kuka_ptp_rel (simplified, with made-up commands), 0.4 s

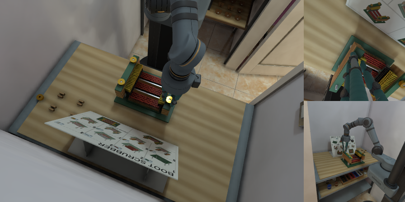R joints -2 -27 28 91 -20 72 -65, 553 191 156, -1 -1 -100, 96 -28 0, 27. Torso joints 759. Base. Camera 887 208 838, -40 -11 -91, -37 93 5

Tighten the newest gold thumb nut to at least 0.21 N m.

PTP_REL {A1 -4.64, A2 6.43, A3 -1.00, A4 1.79, A5 0.37, A6 -1.17, A7 46.60}
GRIP(21.7)
